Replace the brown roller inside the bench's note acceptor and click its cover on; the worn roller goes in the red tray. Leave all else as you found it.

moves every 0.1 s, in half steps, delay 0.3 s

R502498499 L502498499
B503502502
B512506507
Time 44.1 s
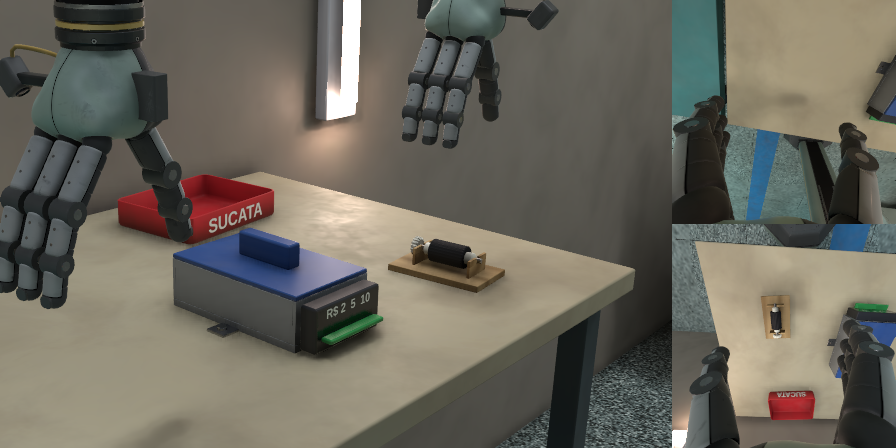C518 R535553514500600500447500415126t500425645i523574647m500574647r477574647e602457537 L462561421501600500553500585126t500576645i523426647m500426647r477426647e500466361

B524512513
B534518519
R491504499 B540521523
B541522524
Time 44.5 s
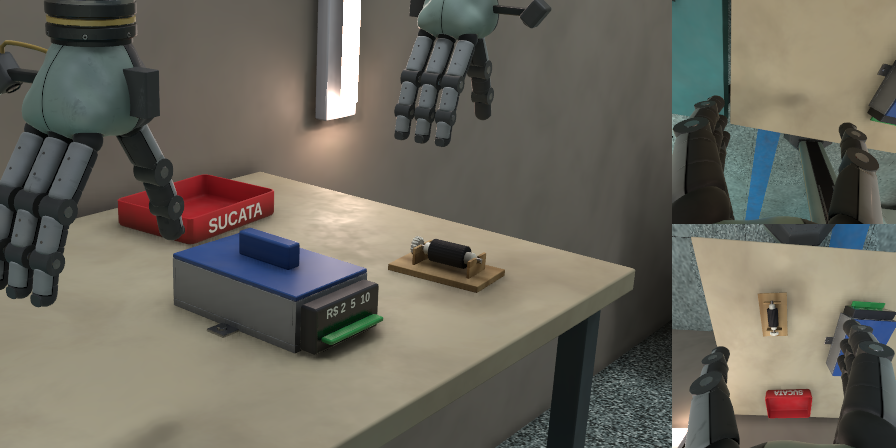C518 R531553513499600500448500414126t500425645i523574647m500574647r477574647e599457537 L460560419500600500552500586126t500576645i523426647m500426647r477426647e498466360

L505496496 B539521523
B533518519
B524513515
B513507508
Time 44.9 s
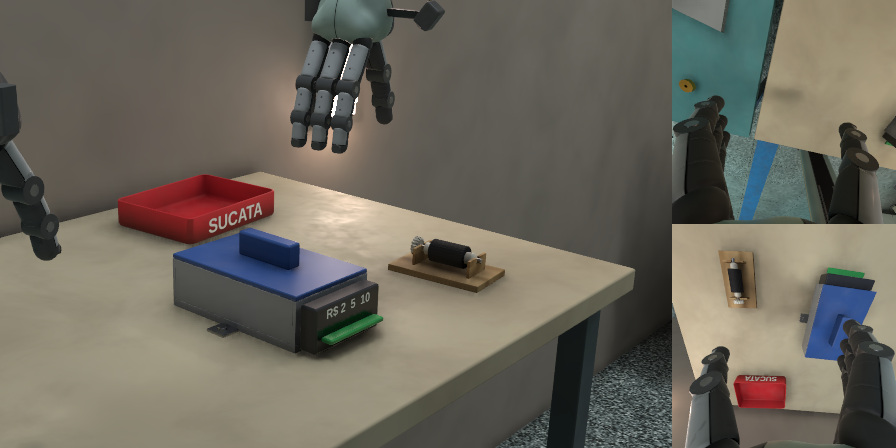C518 R502554507500600500454500411126t500425645i523574647m500574647r477574647e572457536 L437562408501600500546500589126t500576645i523426647m500426647r477426647e483466354

hold
hold
hold
hold
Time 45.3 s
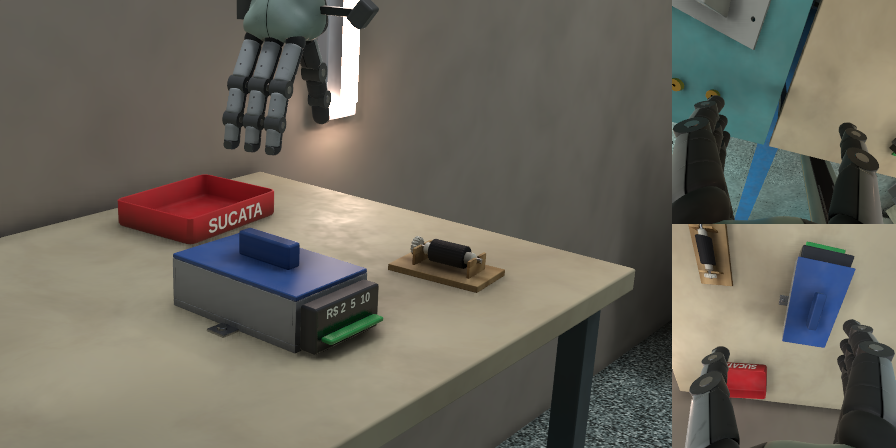C518 R489553502500600501458501409126t500425645i523574647m500574647r477574647e554457534 L428561401501600500542499591126t500576645i523426647m500426647r477426647e474465346

hold
hold
hold
hold
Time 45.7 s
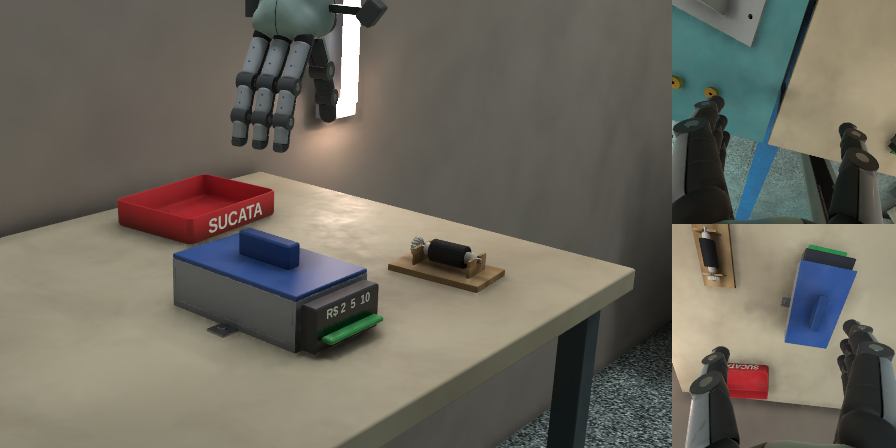C518 R491553503499600500458500409126t500425645i523574647m500574647r477574647e554457534 L430560402501600500543500590126t500576645i523426647m500426647r477426647e474466347

hold
R503500482498506501500t500503500i500497500m500497500r500497500
R500502463498514501500t500507500i500493500m500493500r500493500
R498510438497522503500t500509500i500491500m500491500r500491500
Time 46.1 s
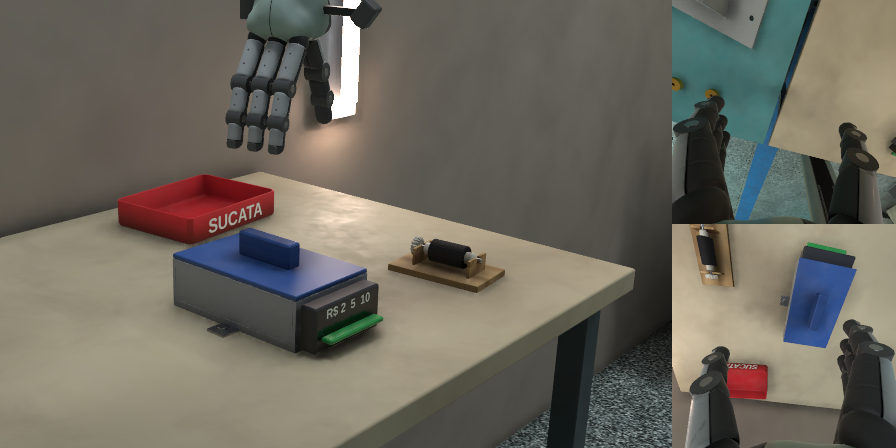C518 R490553503500600500458500409126t500425645i523574647m500574647r477574647e554457534 L429561402501600500543500591126t500576645i523426647m500426647r477426647e474466347

R498518424495528504500t500510500i500490500m500490500r500490500 L502500499
R500532434495526504500t500509500i500490500m500490500r500490500
R504540453495522504500t500508499i500489499m500489499r500489499
R504538478496514501500t500506499i500489499m500489499r500489499
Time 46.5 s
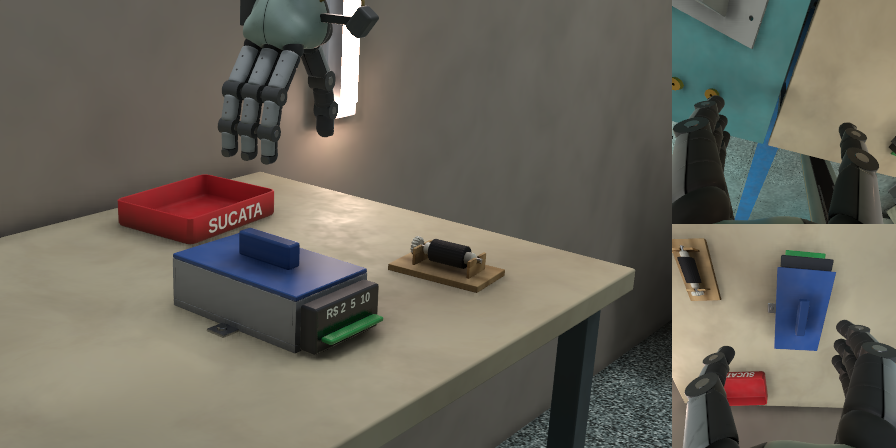C518 R489555493498600498447498415115t500432645i523565647m500565647r477565647e551458533 L429561402501600500543500591126t500576645i523426647m500426647r477426647e473466347

R502528493t500506500i500489500m500489500r500489500
R502516499t500507500i500490500m500490500r500490500e492504494
Rt500508499i500489500m500489500r500489500e496496495
Rt500509500i500489500m500489500r500489500
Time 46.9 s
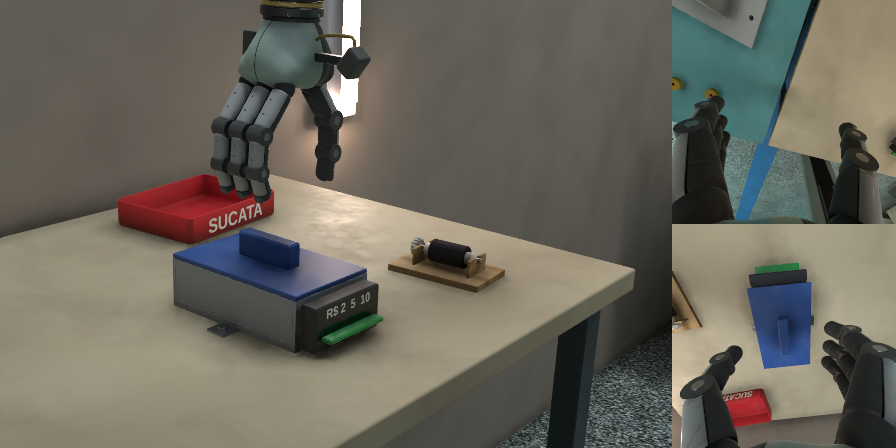C518 R489563484497600496435495424093t500441645i523552646m500552646r477552646e547465531 L429561402501600500543500591126t500576645i523426647m500426647r477426647e473466347

Rt500510500i500488500m500488500r500488500
Rt500510500i500495500m500495500r500495500
Rt500510500i500495500m500495500r500495500
Rt500510500i500496500m500496500r500496500
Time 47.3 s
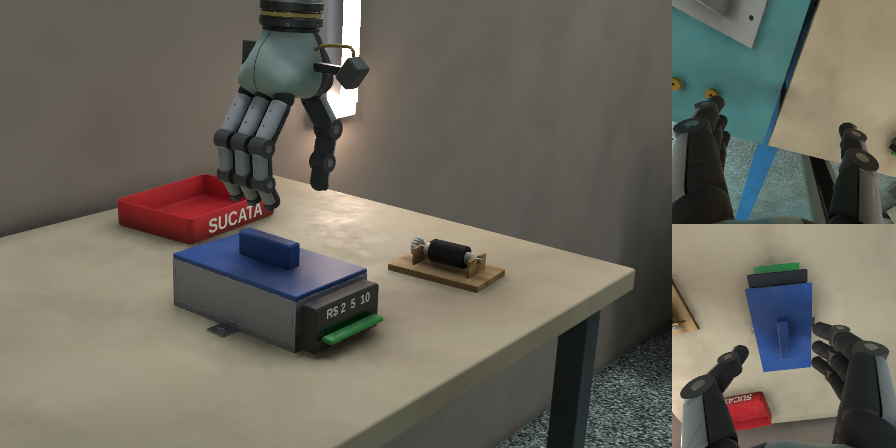C518 R489564484497600496436495424072t500450645i523539646m500539646r477539646e546465531 L429561402501600500543500591126t500576645i523426647m500426647r477426647e473466347

Rt500510500
Rt500504500i500497500m500497500r500497500
Rt500517496i500490498m500490498r500490498
R504498501t500502500i500499500m500499500r500499500
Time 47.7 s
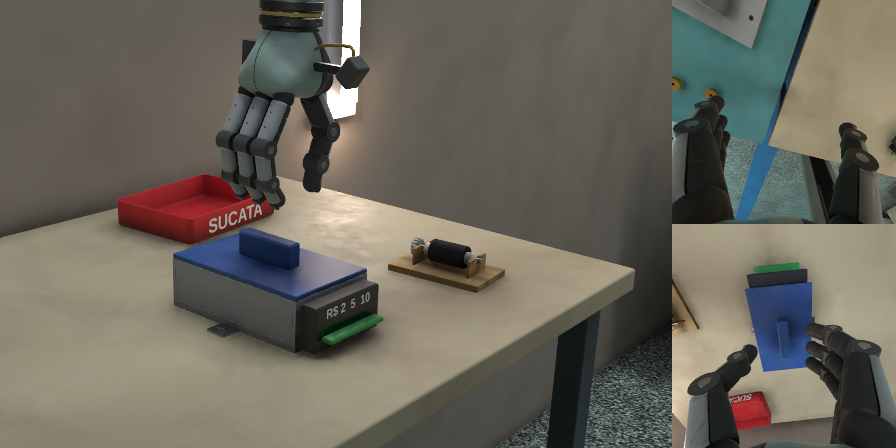C518 R489564484497600496436495424054t500461645i523533647m500533647r477533647e546465531 L429561402501600500542500591126t500576645i523426647m500426647r477426647e473466347

R506496500t500506499i500498500m500498500r500498500
Rt500497501i500504501m500504501r500504501
hold
hold
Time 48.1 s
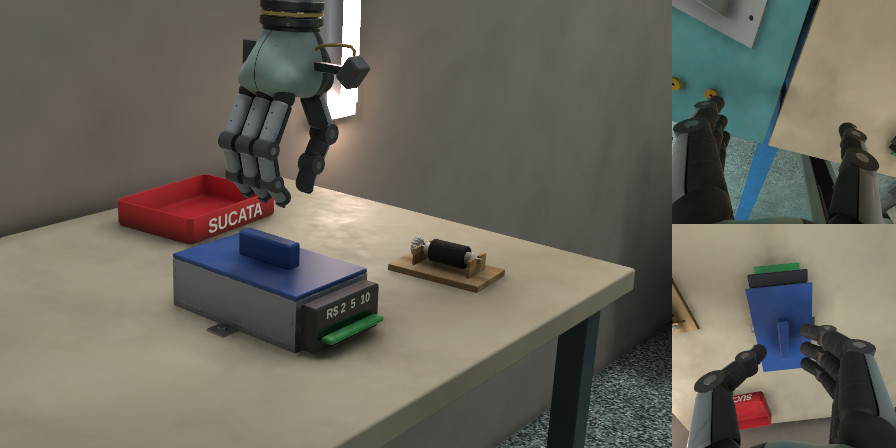C518 R489564484497600496436495424040t500470644i523527646m500527646r477527646e546465531 L429561402501600500543500591126t500576645i523426647m500426647r477426647e473466347

R497514503t500503500i500496500m500496500r500496500
R489532507t500505500i500495500m500495500r500495500
R486546510500498500500i500495500m500495500r500495500
R487552512t500504500i500495500m500495500r500495500
R490546509t500504500i500495500m500495500r500495500
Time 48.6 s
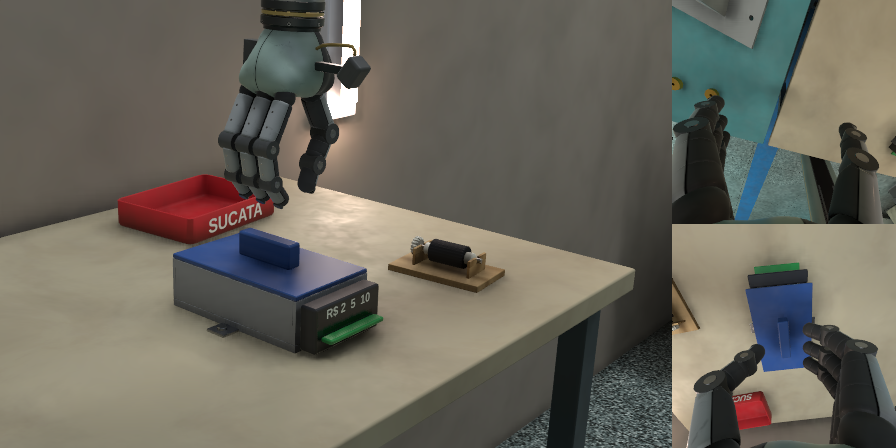C518 R489565484497600496436494424043t500469645i523529647m500529647r477529647e546466531 L429561402501600500543500591126t500576645i523426647m500426647r477426647e473466347

R495534504501500502500t500504500i500495500m500495500r500495500
R502526501t500504500i500495500m500495500r500495500
R504522501t500504500i500495500m500495500r500495500
R502514501t500504500i500495500m500495500r500495500
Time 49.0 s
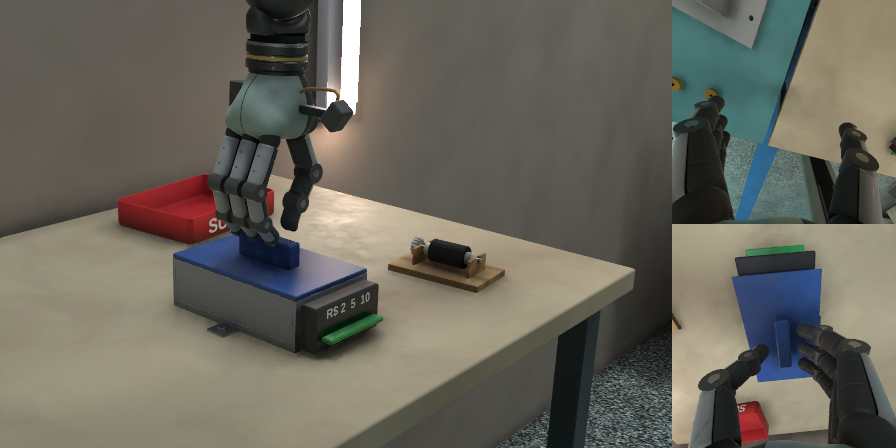C518 R486576487497600496436495423031t500474645i523523647m500523647r477523647e543472530 L429561402501600500543500591126t500576645i523426647m500426647r477426647e473466347

Rt500504500i500495500m500495500r500495500
Rt500504500i500495500m500495500r500495500
Rt500504500i500495500m500495500r500495500
R504498501t500504501i500500499m500500499r500501500
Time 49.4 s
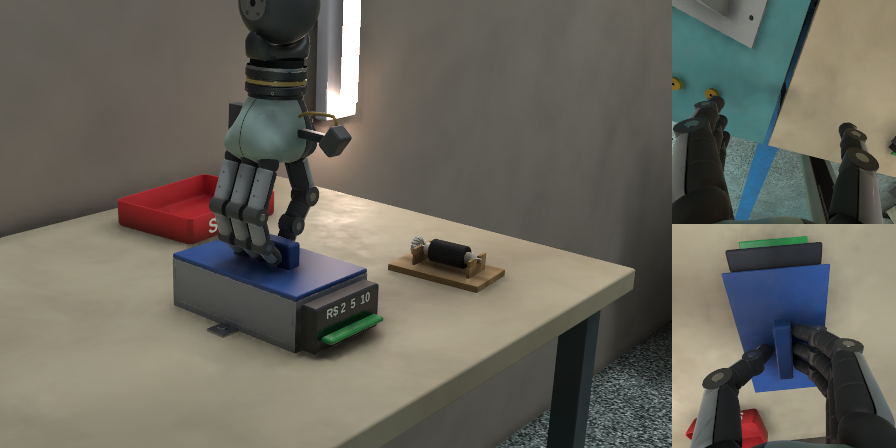C518 R485581487497600496436495423021t500478645i523517647m500517647r477517647e542475530 L429561402501600500542500591126t500576645i523426647m500426647r477426647e474466347

Rt500506498i500496498m500496498r500496498
Rt500520490i500488495m500488495r500488495
Rt500532481i500480492m500480492r500480491
Rt500534478i500478490m500478490r500478490
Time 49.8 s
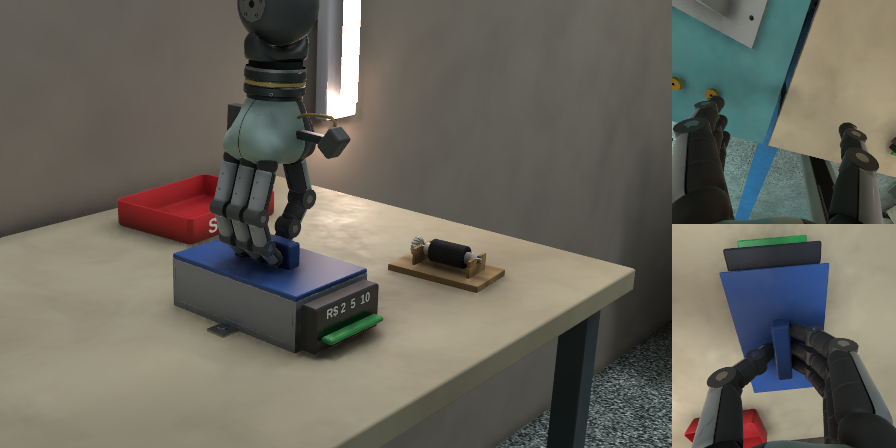C518 R485581487496600496436495423015t500482645i523515647m500515647r477515647e542475530 L429561402501600500542500591126t500576645i523426647m500426647r477426647e474466347

Rt500534478i500478490m500478490r500478490
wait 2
R504488501
R504478501
R504464501
R501460496e497474488
R483462478
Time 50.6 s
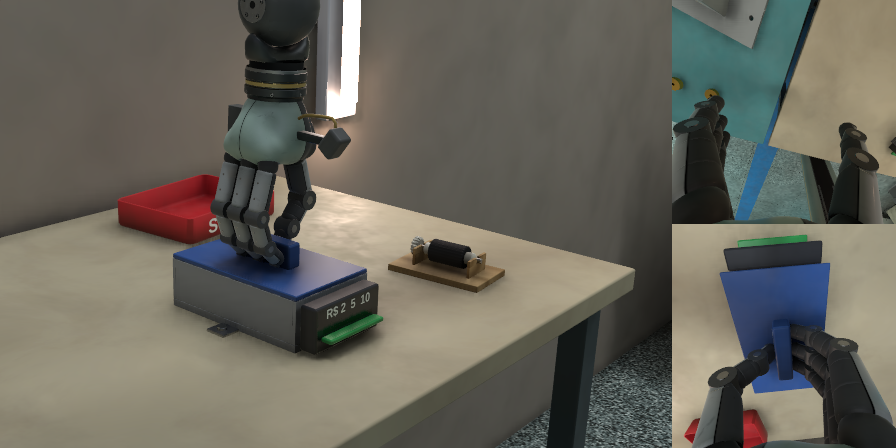C518 R485581487496600496436494423011t500484644i523513646m500513646r477513646e542476530 L429561402501600500543500591126t500576645i523426647m500426647r477426647e474466347

R464464458
R448476440
R439490428502502499500
R437500422
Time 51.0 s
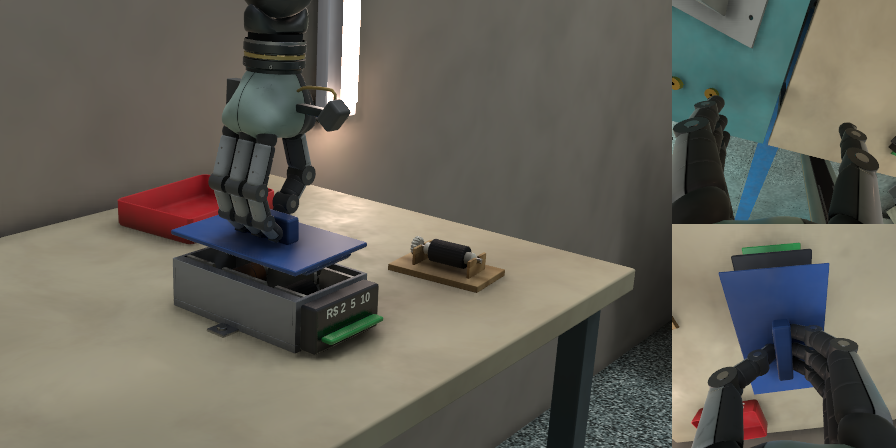C518 R484573485496600496436494423011t500484644i523513646m500513646r477513646e542471528 L429561402501600500543500591126t500576645i523426647m500426647r477426647e474466347

R440510423e448518410
R447532434e453534413
R457554448e462548423
R477568471e476552451
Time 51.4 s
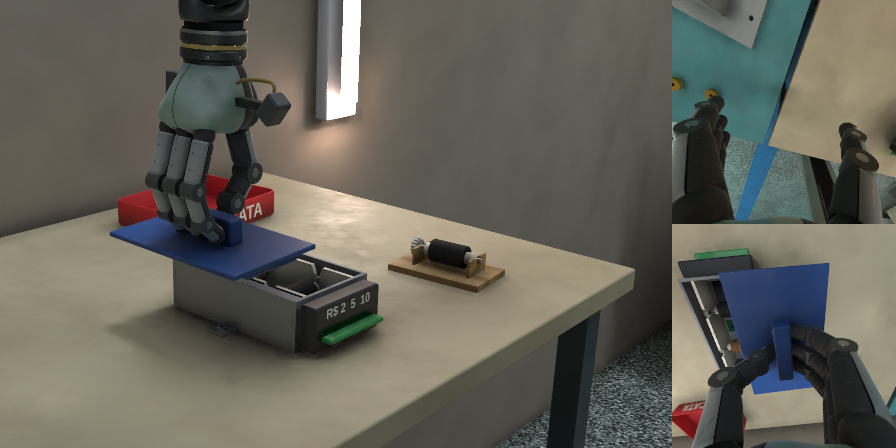C518 R471571470497600497436496424011t500484644i523513646m500513646r477513646e531472513 L429561402501600500543500591126t500576645i523426647m500426647r477426647e473466347

R493570491e487550475
R502556501e493542489
R505536503e496528493
R505520503e496514495
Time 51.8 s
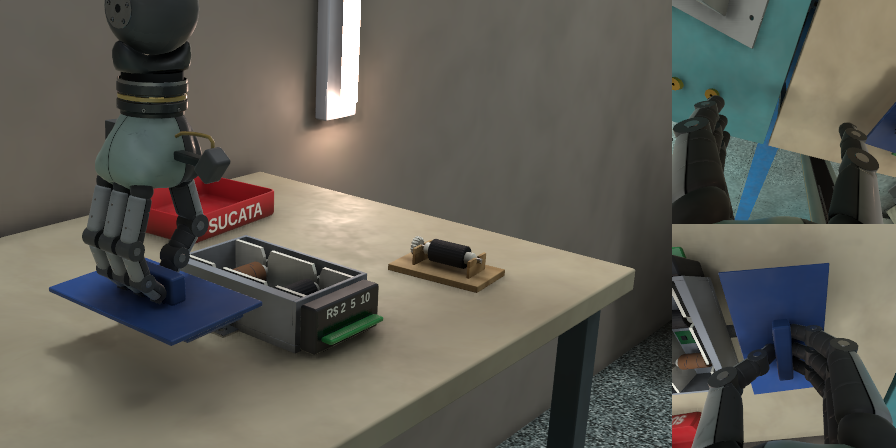C518 R461581458497600497436496424011t500484644i523513646m500513646r477513646e523480497 L429561402501600500542500591126t500576645i523426647m500426647r477426647e473466347

R504514501
R502506501
R502500501
hold
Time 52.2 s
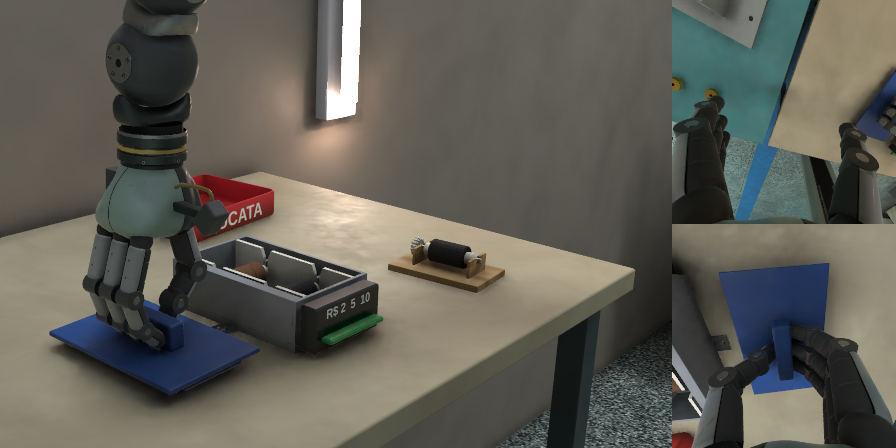C518 R461591458497600496436495424011t500484644i523513646m500513646r477513646e522486496 L429561402501600500543500590126t500576645i523426647m500426647r477426647e473465347

hold
Rt500518492i500489496m500489496r500488496
Rt500499500i500499500m500499500r500499500
Ri500501500m500501500r500501500
hold
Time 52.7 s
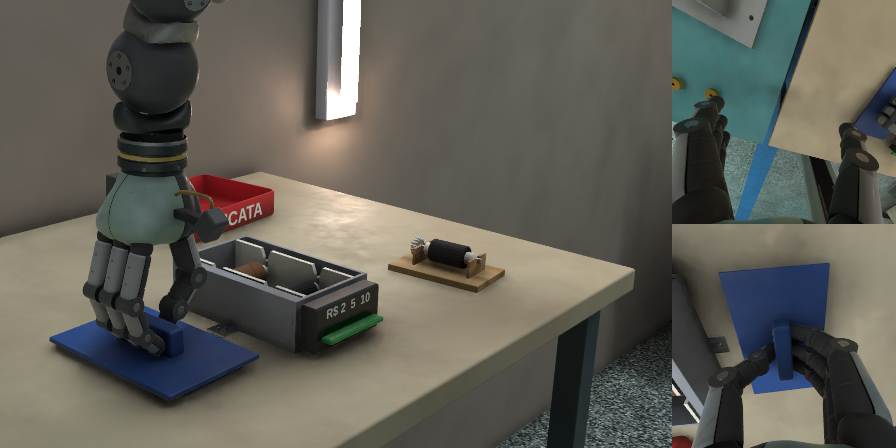C518 R461592458497600496436495424011t500484644i523513646m500513646r477513646e522486495 L429561402501600500542500591126t500576645i523426647m500426647r477426647e473465347

Rt500501500i500501500m500501500r500501500
R504496501i500501500m500501500r500501500
R504494501t500496500i500505500m500505500r500505500
R502488501t500490500i500511500m500510500r500510500
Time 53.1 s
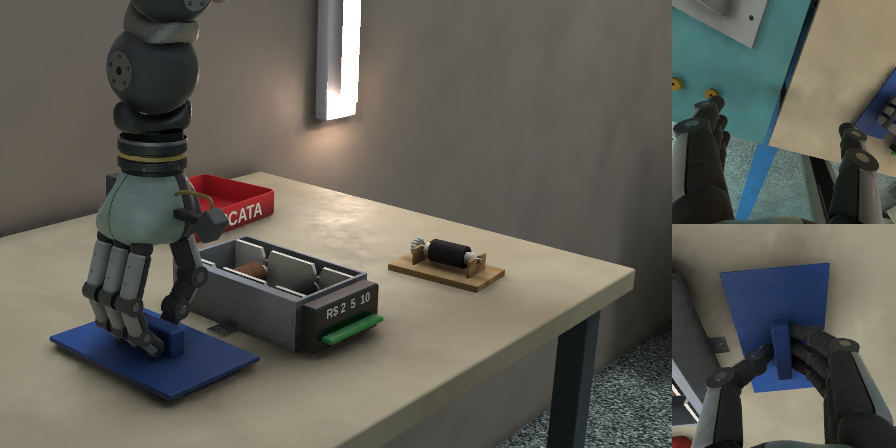C518 R461592458497600496436495424016t500481644i523515647m500515647r477515647e522486495 L429561402501600500543500591126t500576645i523426647m500426647r477426647e473465347

R502474499t500486500i500513500m500512500r500512500
R502458501500498500500t500486500i500513500m500513500r500513500
R506444507502478499500i500509500
R510438514503456497500t500496500m500506500
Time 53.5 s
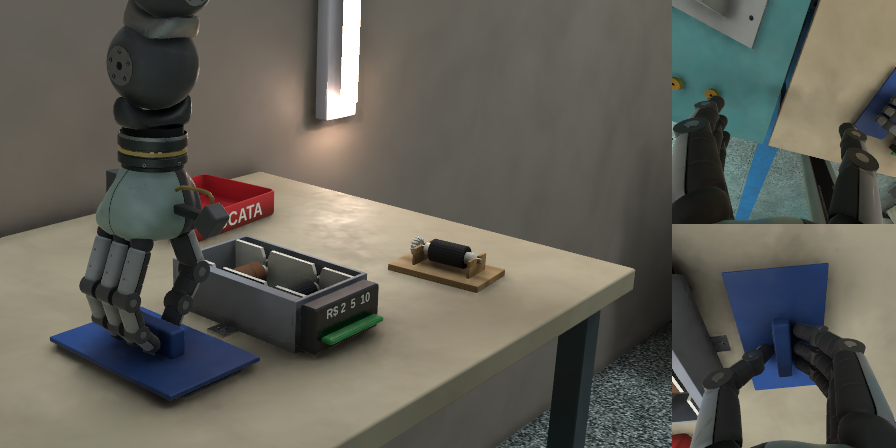C518 R461590458497600497436495424028t500476645i523522647m500521647r477522647e522486496 L429561402501600500543500591126t500576645i523426647m500426647r477426647e473465347

R518444526505440496500
R526454541507432496500r500501500
R531470554508430498500e516448514
R533482561508430498500
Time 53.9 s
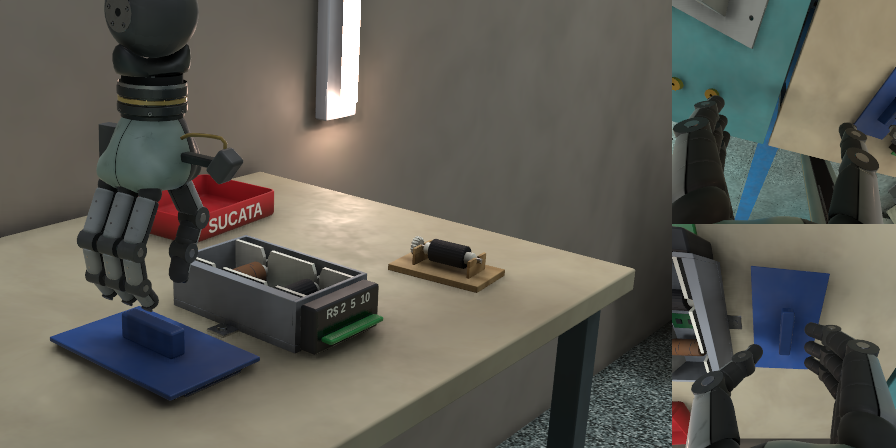C518 R462579460498600498454497411049t500466645i523532647m500532647r477532647e523478497 L429561402501600500543500591126t500576645i523426647m500426647r477426647e473465347

R536490563508430500500
R535496561508432500500e522476535
R536500563509430502500e525488547
R535502561507430504500e528500557
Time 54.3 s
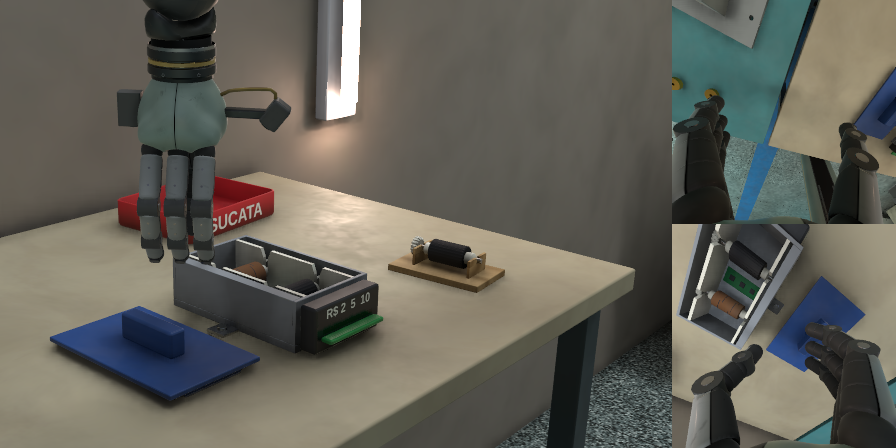C518 R468573472499600504506504400050t500466645i523533647m500533647r477532647e527466501 L429561402501600500543500591126t500576645i523426647m500426647r477426647e473466347

R534504557507434504500e530502556
R530508550505442503500e529508554
R522510535503458503500e521512538
R514512519503472503500
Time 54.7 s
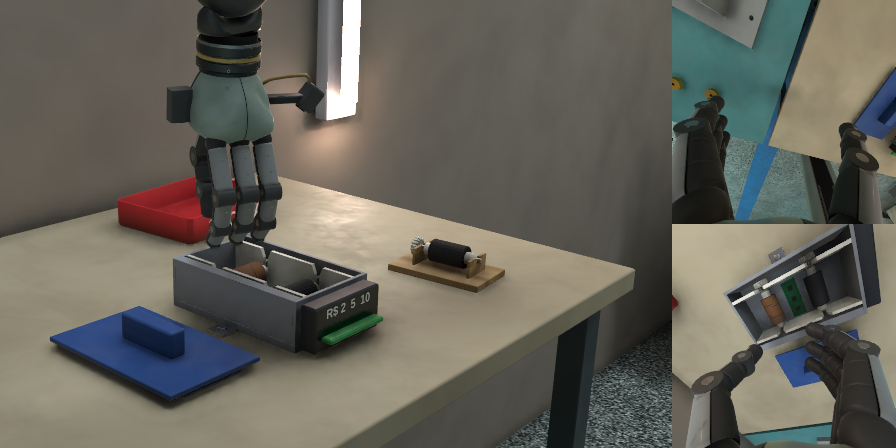C518 R475573485494599509555511417050t500466645i523533647m500533647r477532647e533462512 L429561402501600500543500591126t500576645i523426647m500426647r477426647e473466347

R507514509502486501500
R505514503
R502510499500500500500
R502502499
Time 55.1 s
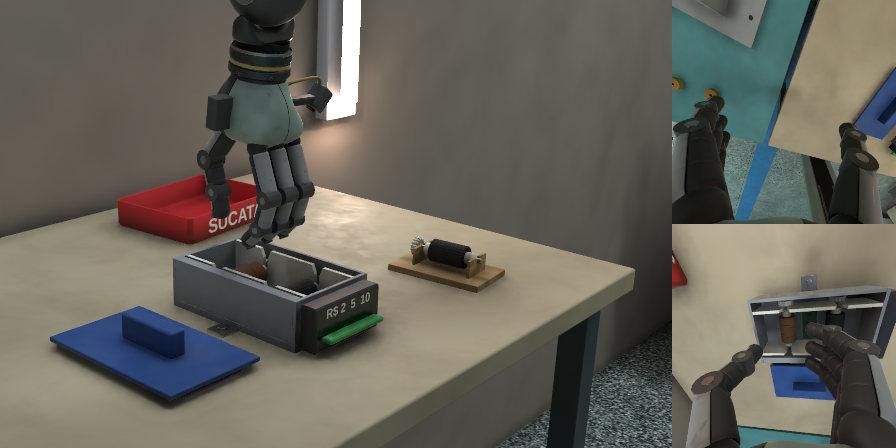C518 R479576492489599509576514437050t500466645i523533647m500533647r477532647e539463521 L429561402501600500543500591126t500576645i523426647m500426647r477426647e474466347

hold
hold
hold
R502512501t500501500i500498500m500498500r500498500
R501528502t500505500i500495500m500495500r500494500
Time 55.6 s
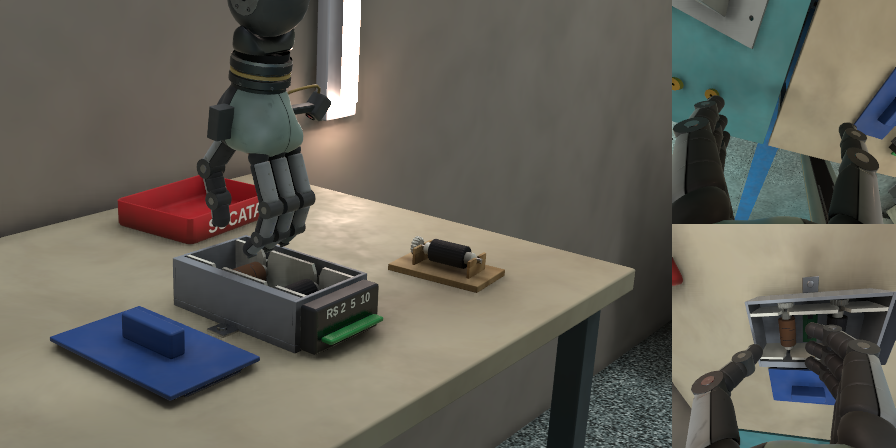C518 R479578492489599509576514437050t500466645i523533647m500533647r477532647e538464521 L429561402501600500543500591126t500576645i523426647m500426647r477426647e474466347

R502534499i500495500m500495500
R502532499t500505500i500495500m500495500r500494500e493534506
R502530501t500505500i500495500m500495500r500494500e494542510
R502528501t500505500i500495500m500495500r500494500
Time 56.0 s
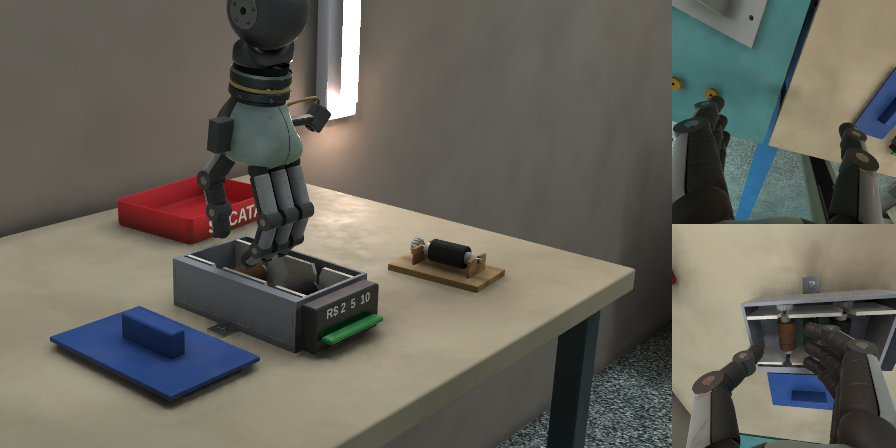C518 R479582492489599509576514437045t500468645i523530647m500530647r477529647e537466521 L429561402501600500542500591126t500576645i523426647m500426647r477426647e474466347

R502526501t500505500i500495500m500495500r500494500
R504524499500498500500t500505500i500495500m500495500r500494500
R504512499t500505500i500495500m500495500r500494500
Rt500505500i500495500m500495500r500494500
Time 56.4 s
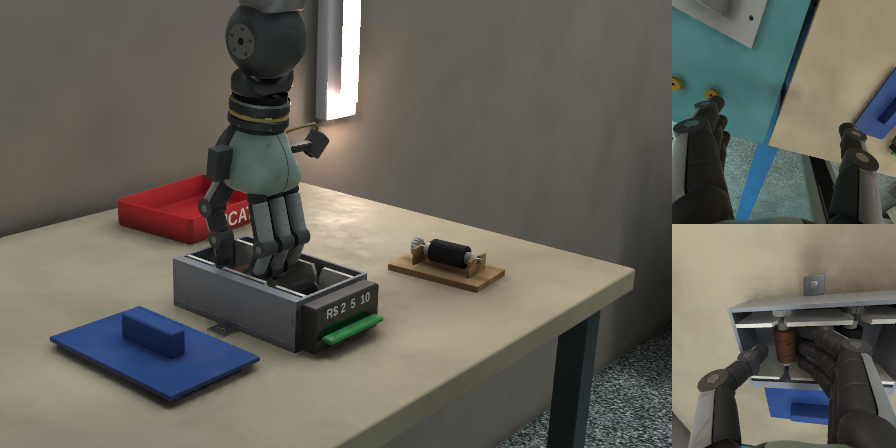C518 R478589492489599509576514437034t500473645i523524647m500524647r477522647e536473522 L429561402501600500543500591126t500576645i523426647m500426647r477426647e473466347

R502498501t500505500i500495500m500495500r500494500
Rt500499500i500495500m500495500r500499499
Rt500501500i500499500m500499500r500497499
Rt500510496i500495498m500496498r500493497
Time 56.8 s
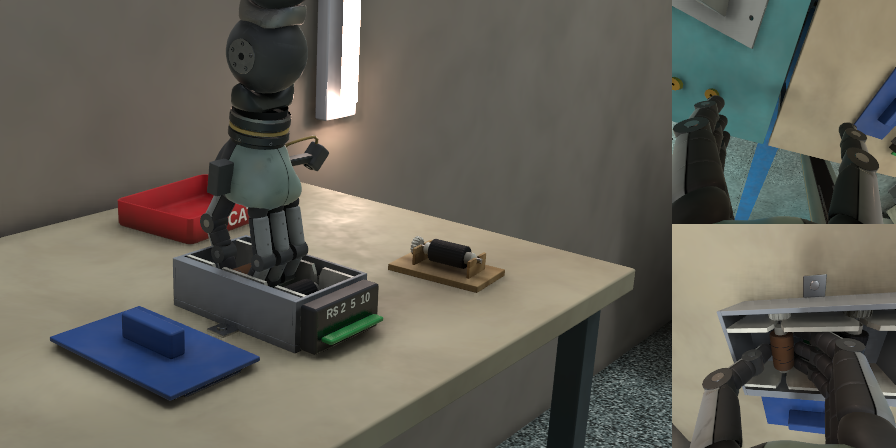C518 R479591492489599509577514437024t500477645i523519647m500519647r477517648e535475521 L429561402501600500543500591126t500576645i523426647m500426647r477426647e473466347

Rt500520492i500492496m500492496r500488496
Rt500524489i500488495m500488495r500486494
Rr500486495
Rt500522491
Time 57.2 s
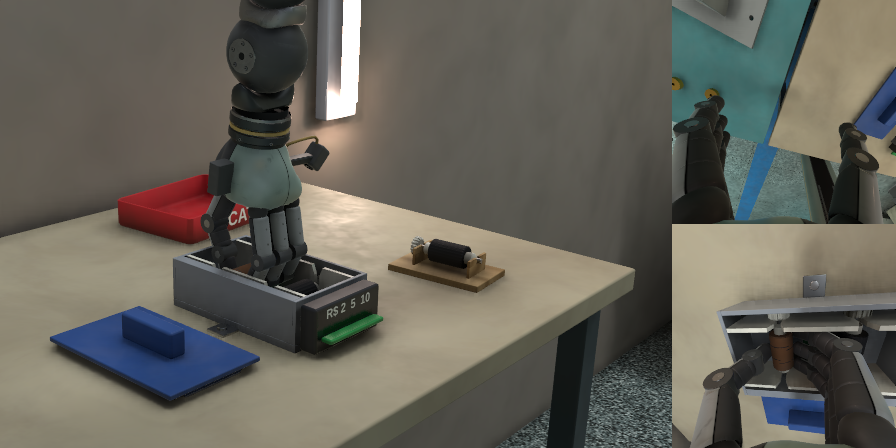C518 R479591492489599509577514437022t500478645i523517647m500517647r477516647e535476521 L429561402501600500542500591126t500576645i523426647m500426647r477426647e473466347

hold
R502496501
R502482501
R502464501
R502448501
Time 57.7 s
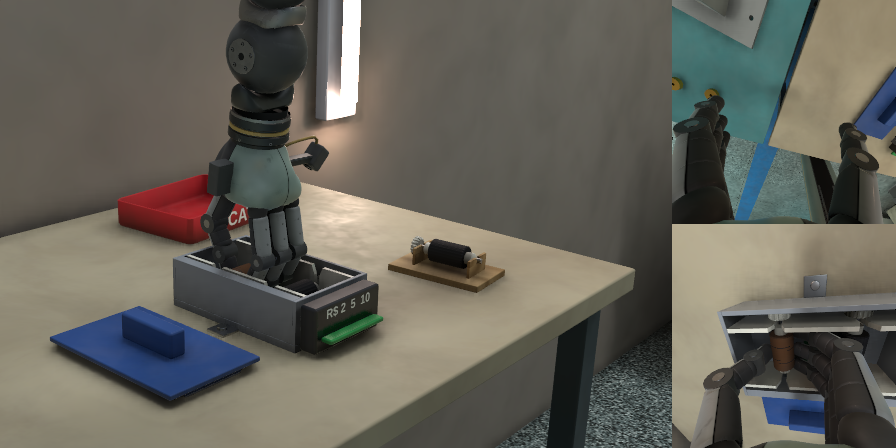C518 R479591492489599509577514437020t500480644i523517646m500517646r477516647e535476521 L429561402501600500543500591126t500576645i523426647m500426647r477426647e473466347

R500438508
R493440535500498500500
R483446565500496500500
R476464587501494502500
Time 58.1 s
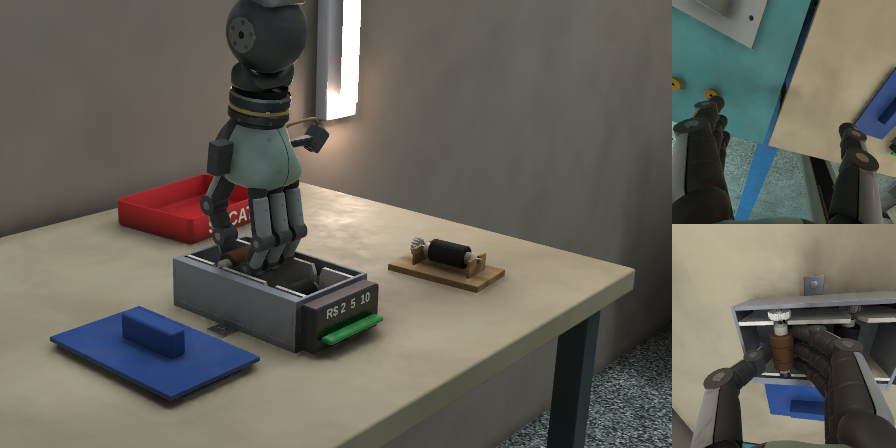C518 R478585492489599509577514437020t500480644i523517646m500517646r477516647e537471522 L429561402501600500542500591126t500576645i523426647m500426647r477426647e473466347

R472482601501494502500
R470496604501494502500e513528525
R472500601501494502500e509542525
R473500605501494502500e502536514
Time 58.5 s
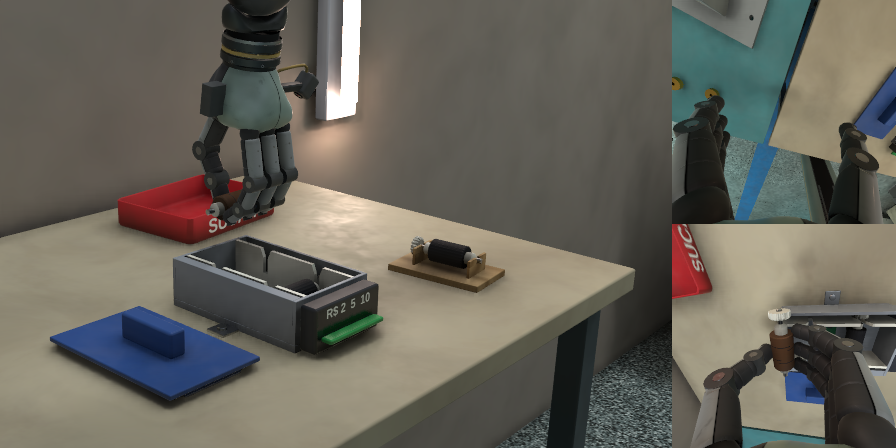C518 R475574504488599509578515440020t500480644i523517646m500517646r477516647e542465527 L429561402501600500542500591126t500576645i523426647m500426647r477426647e473466347

R471498605501494502500e495534505
R472498601502494501500e486534495
R472500601502496501500e477538485
R469506600501494502500e469550477
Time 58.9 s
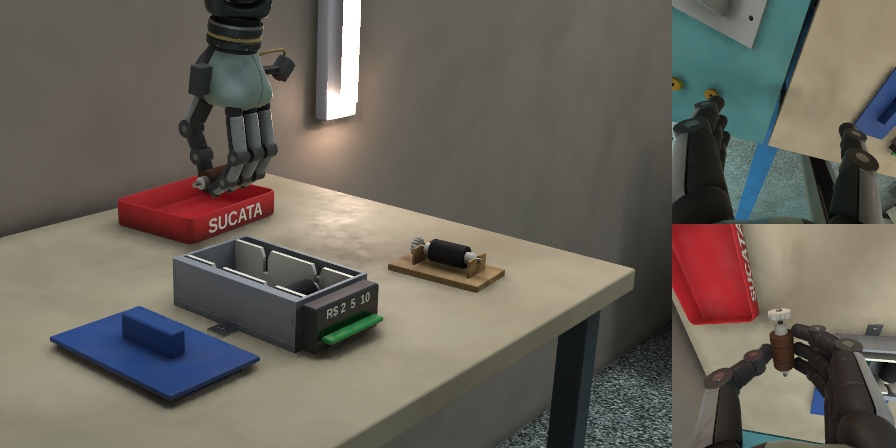C518 R468573528487599509581515443020t500480644i523517646m500517646r477516647e545471532 L429561402501600500543500591126t500576645i523426647m500426647r477426647e474466347

R473518597501494502500e455560458
R480532572502496501500e451572449
R488542547503496503500e460580451
R498540521e473562464
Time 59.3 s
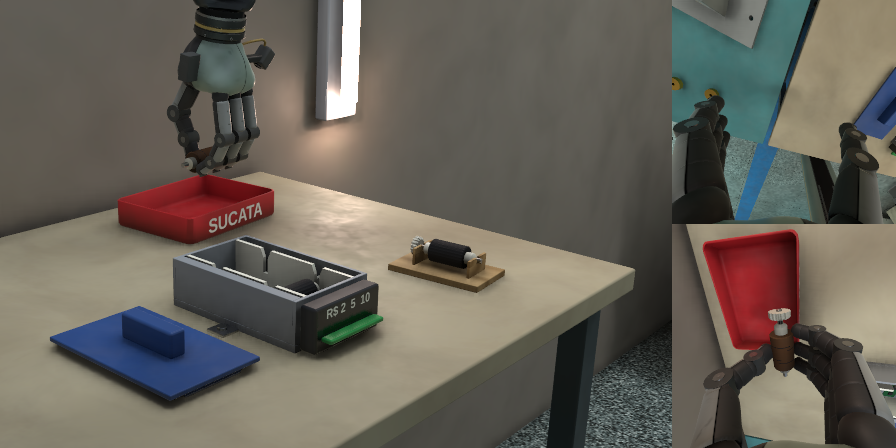C518 R461574550487599508583516447020t500480644i523517646m500517646r477516647e541479530 L429561402501600500542500591126t500576645i523426647m500426647r477426647e474466347

R502528506e485536475
R506512498
hold
hold
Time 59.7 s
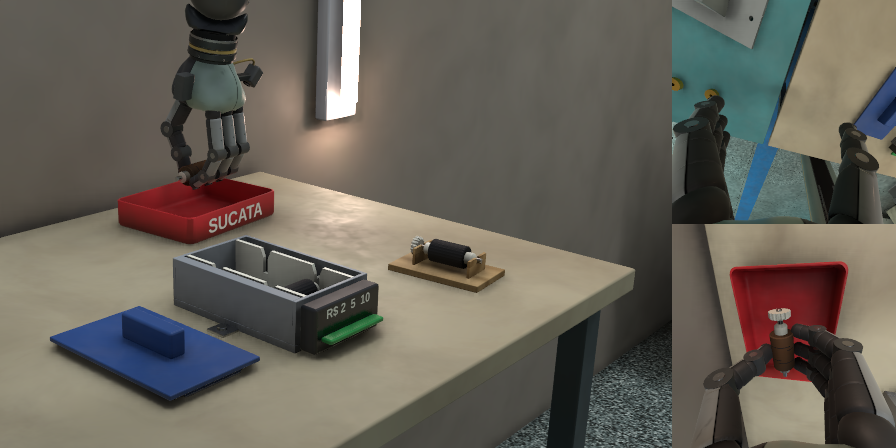C518 R457583562485599508585517449020t500480644i523517646m500517646r477516647e534493522 L429561402501600500542500591126t500576645i523426647m500426647r477426647e474466347

R506498498
hold
hold
hold
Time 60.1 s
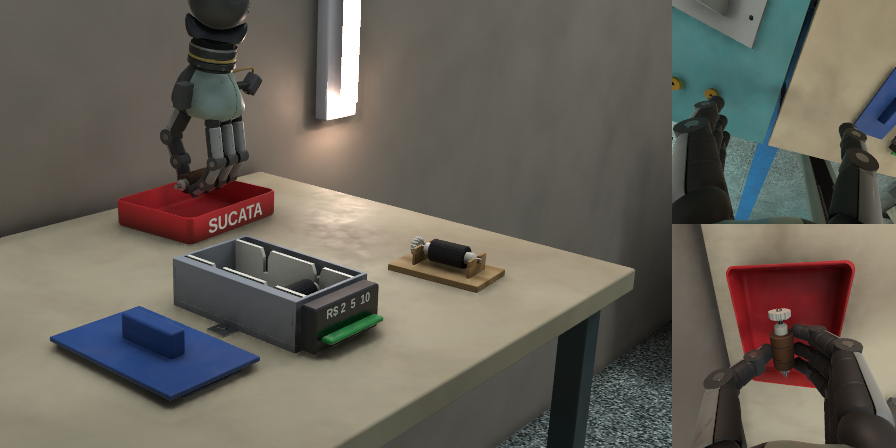C518 R457585562485599509584517449020t500480644i523517646m500517646r477516647e534494521 L429561402501600500542500591126t500576645i523426647m500426647r477426647e474466347

hold
R509498495
R511496495
hold
hold
